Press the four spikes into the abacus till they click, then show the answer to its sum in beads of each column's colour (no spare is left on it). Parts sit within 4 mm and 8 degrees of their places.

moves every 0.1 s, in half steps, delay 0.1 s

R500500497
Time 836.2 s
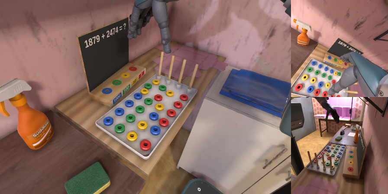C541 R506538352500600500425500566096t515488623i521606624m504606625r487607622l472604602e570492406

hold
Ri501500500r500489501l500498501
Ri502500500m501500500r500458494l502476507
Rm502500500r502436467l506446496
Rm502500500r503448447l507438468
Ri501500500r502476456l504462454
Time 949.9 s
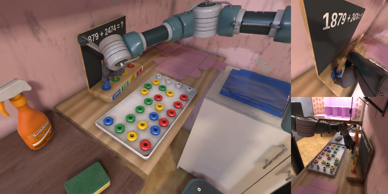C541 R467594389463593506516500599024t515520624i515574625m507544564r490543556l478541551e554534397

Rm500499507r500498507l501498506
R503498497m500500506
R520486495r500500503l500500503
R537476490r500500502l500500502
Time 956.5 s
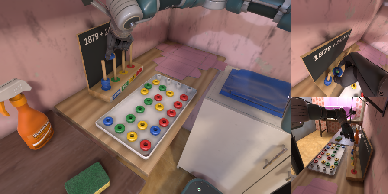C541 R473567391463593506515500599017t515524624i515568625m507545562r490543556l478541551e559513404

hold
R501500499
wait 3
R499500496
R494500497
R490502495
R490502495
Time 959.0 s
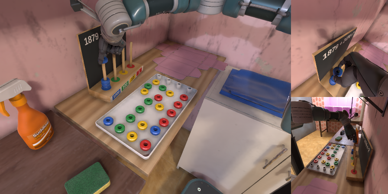C541 R467571390463593506515500599017t514524624i515568625m507545562r490543556l478541551e555516399

hold
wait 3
R503496497
hold
hold
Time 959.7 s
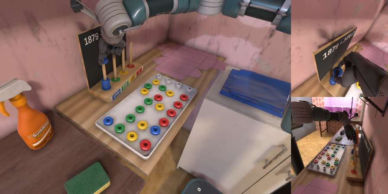C541 R467571390463593506515500599017t514524624i515568625m507545562r490543556l478541551e555516399

hold
R501518499
R501536499
R501554499
R501560499
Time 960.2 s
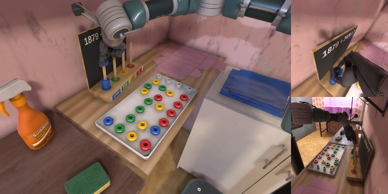C541 R467575390463593506515500599017t514524624i515568625m507545562r490543556l478541551e555518399

R501558499
R501552499
R501540499e495532494
R501530499
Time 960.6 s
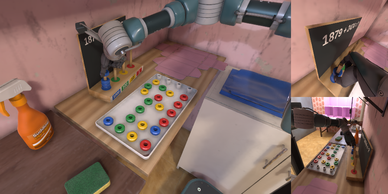C541 R467586390463593506515500599017t514524624i515568625m507545562r490543556l478541551e554524398

R501516499
hold
hold
hold
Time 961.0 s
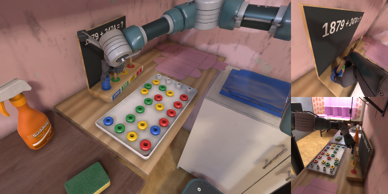C541 R467591390463593506515500599018t514524624i515567625m507545562r490543556l478541551e554527398

Rt501506499i501495499
Rt499500500i500499500
Rt500499500i500501500
Rt500498500i500502500
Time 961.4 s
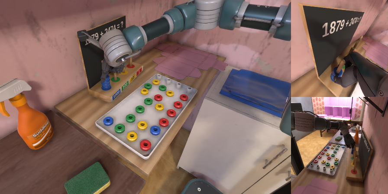C541 R467591390463593506515500599019t514523625i515568625m507545562r490543556l478541551e554527398

Rt500498500i500502500
Rt500498500i500503500
Rt500496500i500506500m500499504r500498504l500499502
Rt501497500m500499506r500499503l500498505
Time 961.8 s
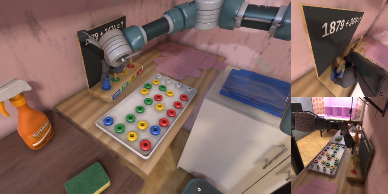C541 R467591390463593506515500599023t514520625i515571625m507545562r490543556l478541551e554527398

Rr500498507l500499504
Rm499500506r500500504
R510492496m499500505r500500504l501500502
R527480494m500499505r500500502
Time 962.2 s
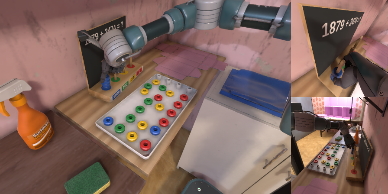C541 R467590390463593506515500599027t515518625i515576625m506544570r490541562l478540556e554527398

R543476488r500500502l500500502
R553484478500498500500l500500502
R560502464500494500500m500500501r500500502
R570520449500492500500r500499501
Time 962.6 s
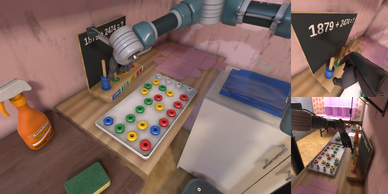C541 R476587387462592505514500599027t515518625i515576625m507543574r490542564l478540558e557525402

R578534437501492499500r500499501l501500501
R581540434501492499500r500499501
R578542434500492500500l500499501
R575540437499492499500
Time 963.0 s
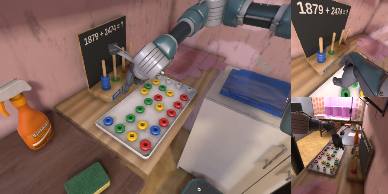C541 R492594375462592504508500600027t515518625i515576625m506543574r490540566l479540559e561527406

R563534445499492499500e503534497
R547526457e500530494
R531516474501496499500
R513508488
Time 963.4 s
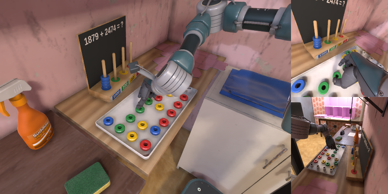C541 R503600365462593501504500600027t515518625i515576625m506543574r490540566l478539560e561533406

Rl501500500
hold
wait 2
R499516499
R499532499499502501500
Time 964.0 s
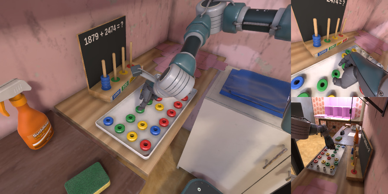C541 R504601365463593502503499600027t515518625i515576625m506543574r490540566l479539560e561533405

R500540500
R500534500
R500520497
hold
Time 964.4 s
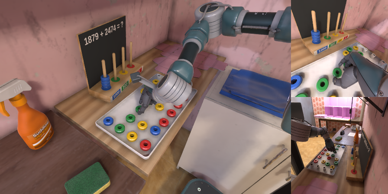C541 R504608365462593501504500600027t515518625i515576625m506543574r490540566l479539560e561537404

hold
hold
Rt500506500i500495500
Rt500511500i500489500
Rt500504500i500497500r500500499
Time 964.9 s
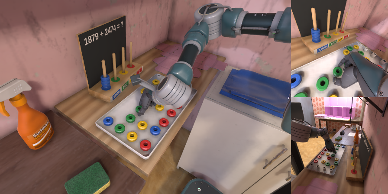C541 R504609365462593501504500600023t515520625i515573625m506543574r490540566l479539560e561538404

Rt501508499i501493499m500500498r500500498l500501498
Rt501511497i502490497m500500497r500500497l501500497
Rm500500497r500500497
R501488499t501511497i501489497m500500497r500500497l501500497
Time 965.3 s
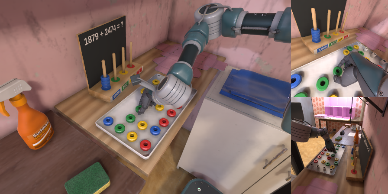C541 R504609365462593501504500600016t515525624i516569625m506543572r490540564l479539557e561538404

R500468500m500500497r500500497
R495450510i501489498m500500497r500500497l500500498
R486442526m500500497r500500497l500500498
R475436550500502500500
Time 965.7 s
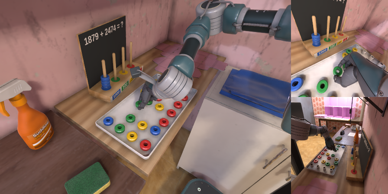C541 R503602366462593501504500600016t515526624i515569625m506544568r490540561l479539555e562535405

R467432568499504499500t501510498m500500497r500501497l500501498
R463430580499506499500
R461430582500506500500m500500497l500501498
R460430583501506501500
